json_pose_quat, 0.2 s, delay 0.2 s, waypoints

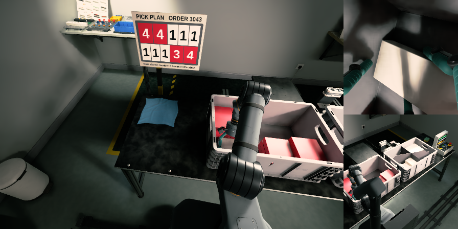R 483 -72 47, -49 -2 -87, 41 88 -25, 112. Base. Head 10 49. Camera 17 183 871, 65 12 -75, 17 -98 0
{"arm": {"position": [0.483, -0.072, 0.047], "rotation": [0.242, -0.237, -0.938, 0.070], "gripper": 0.112}, "base": [0.000, 0.000, 0.000], "head": [0.175, 0.848]}

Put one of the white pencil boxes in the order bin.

{"arm": {"position": [0.483, -0.074, 0.056], "rotation": [0.259, -0.226, -0.938, 0.032], "gripper": 0.116}}
